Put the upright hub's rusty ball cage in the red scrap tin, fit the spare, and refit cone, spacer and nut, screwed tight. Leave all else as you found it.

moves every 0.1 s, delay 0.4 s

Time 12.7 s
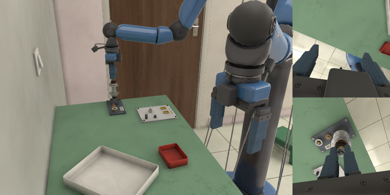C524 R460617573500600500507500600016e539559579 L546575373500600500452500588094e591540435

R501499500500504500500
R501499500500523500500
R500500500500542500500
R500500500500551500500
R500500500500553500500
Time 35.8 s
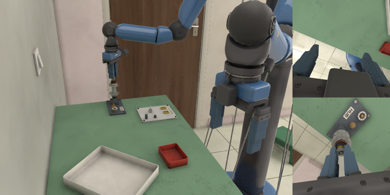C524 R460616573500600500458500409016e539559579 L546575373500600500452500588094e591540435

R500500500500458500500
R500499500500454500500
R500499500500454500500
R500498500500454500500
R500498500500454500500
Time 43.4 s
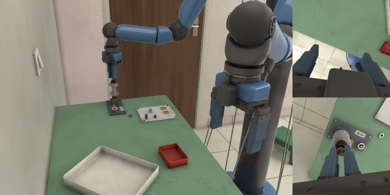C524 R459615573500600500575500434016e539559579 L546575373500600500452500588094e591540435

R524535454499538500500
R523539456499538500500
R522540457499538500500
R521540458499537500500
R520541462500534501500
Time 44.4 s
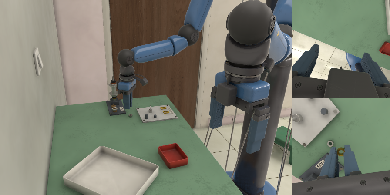C524 R481640532500600501464501407016e550562568 L546575373500600500452500588094e591540435

R500506501
hold
R500502501
hold
hold
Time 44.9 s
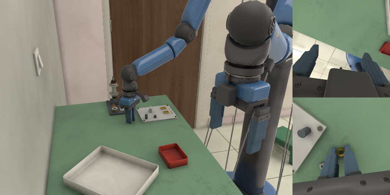C524 R483653528500600500454500411016e545560563 L546575373500600500452500588094e591540435

R500502501500500500513
hold
hold
hold
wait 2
R499498500500501500500
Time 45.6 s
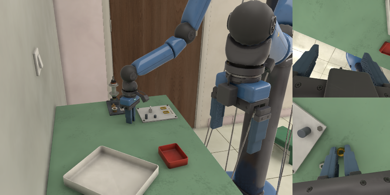C524 R483653528500600500454500411016e545560563 L546575373500600500452500588094e591540435

R499487500500509500500
R499474501500519500500
R495464510500533500503
R491460520500544500500
R486462529500549500500
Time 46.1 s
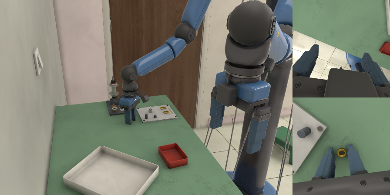C524 R483654528500600500454500411029e545560563 L546575373500600500452500588094e591540435

R482464535500551500500
R481465537500551500500
R481465537501550500500
R482466537501550500500
R481466537500551500500
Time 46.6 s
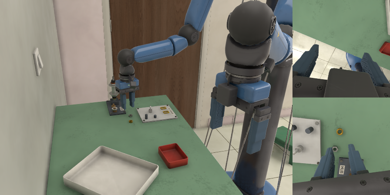C524 R480638534500600500414500449031e550563569 L546575373500600500452500588094e591540435

R481471538500550500500
R480477539501550500500
R481492538501549500500
R484507533500545500500
R491518519500528500500
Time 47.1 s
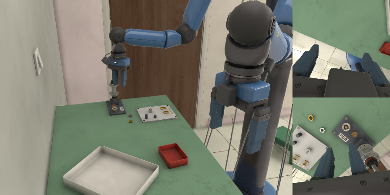C524 R468617556500600500413500550032e546562575 L546575373500600500452500588094e591540435

R496521506500510500500
R500518500
R501512499501500500468
R501506500
R500502500500499501500
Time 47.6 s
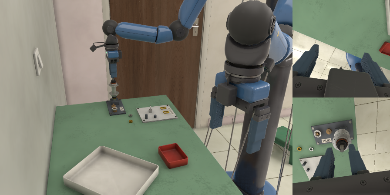C524 R459615573500600500476500597032e539559579 L546575373500600500452500588094e591540435

hold
hold
hold
hold
hold
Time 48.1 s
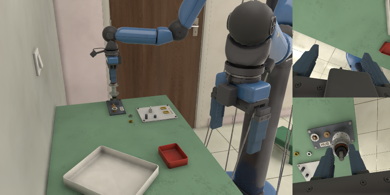C524 R459621573500600500477500597028e539559579 L546575373500600500452500588094e591540435

R500500500500478500500
R500500500500456500500
R500500500500448499500
R500500500500447499500
R500500501500447499500
R500500501500448499500
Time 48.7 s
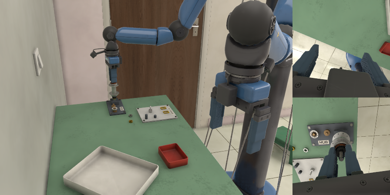C524 R459621573500600500464500593020e539559579 L546575373500600500452500588094e591540435

R500500501500448499500
R500500501500447499500
R500500501500447499500
R499500501500448499500
R499500501501448499500
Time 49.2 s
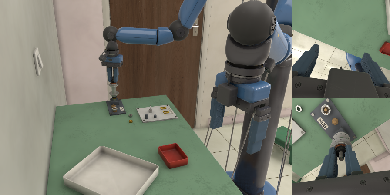C524 R460621573499600500401500512020e539559579 L546575373500600500452500588094e591540435

R499500501501447500500
R499500501501447500500
R499500500501448500500
R499500500501448500500
R499500500501447500500
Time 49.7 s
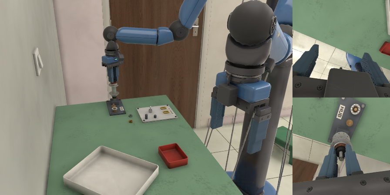C524 R460621573500600500436499423020e539559579 L546575373500600500452500588094e591540435

R499500500501447500500
R499500500501447500500
R499500500501447500500
R499500500501448500500
R499500500500447500500
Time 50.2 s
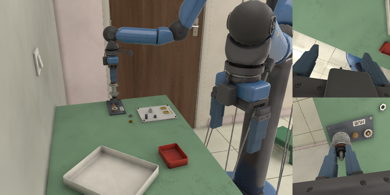C524 R460621573500600500529500404020e539559579 L546575373500600500452500588094e591540435

R499500499500447500500
R499500499500447500500
R499500499500447500500
R500500499500448500500
R500500499500448500500
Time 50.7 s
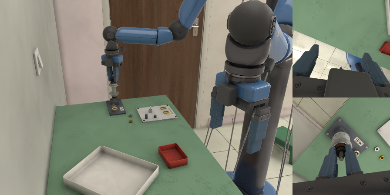C524 R460621574500600500596500473020e539559579 L546575373500600500452500588094e591540435

R500500499500447500500
R500500499500447500500
R500500499500447500500
R500500499500451500500
R500500500500469500500
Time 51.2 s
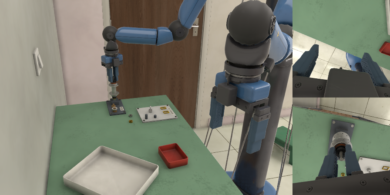C524 R459621574500600500576500566020e539559579 L546575373500600500452500588094e591540435

hold
hold
hold
R500500500500500500510
hold
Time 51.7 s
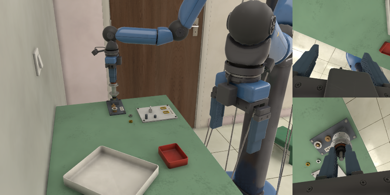C524 R459621573500600500509500600020e539559579 L546575373500600500452500588094e591540435

hold
hold
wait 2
R501499500500512500500
R501499500500533500500
R500500500500548500500
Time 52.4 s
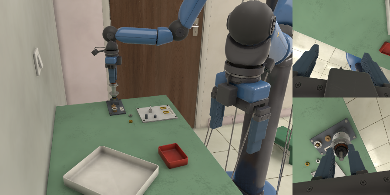C524 R459621573500600500508500600030e539559579 L546575373500600500452500588094e591540435

R500500500500552500500
R500500500500552500500
R500500500500552500500
R500500500500553500500
R500499500500553500500
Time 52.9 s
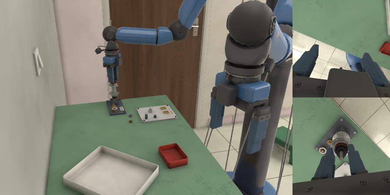C524 R459621573500600500548500587030e539559579 L546575373500600500452500588094e591540435

R501499501500553500500
R501500501500552500500
R500500500500552500500
R500500500500553500500
R500500500500553500500
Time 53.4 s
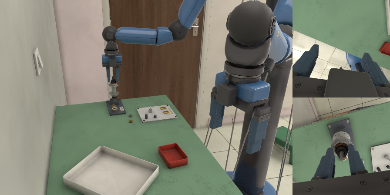C524 R459621573500600500600500507030e539559579 L546575373500600500452500588094e591540435

R500500500500553500500
R500499500500552500500
R500499500500552500500
R501500500500552500500
R501500500500553500500
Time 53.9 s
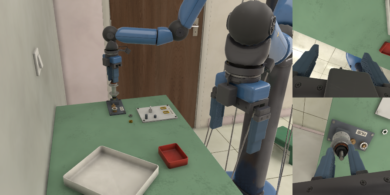C524 R459621573500600500568500426030e539559579 L546575373500600500452500588094e591540435

R500500500500553500500
R500499500500552500500
R500499500500552500500
R500500500500553500500
R500500500500553500500
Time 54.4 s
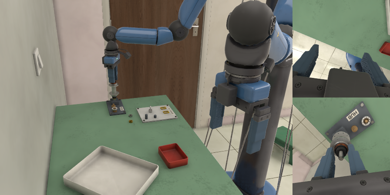C524 R460621573500600500466500406030e539559579 L546575373500600500452500588094e591540435

R500500500500552500500
R500500500500552500500
R500500500500552500500
R501499501500553500500
R501499501500553500500
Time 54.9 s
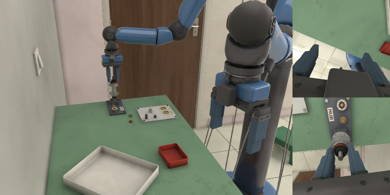C524 R459621573500600500403500478030e539559579 L546575373500600500452500588094e591540435

R500500500500552500500
R500500500501553500500
R500500500501541500500
R500500500500519500500
hold
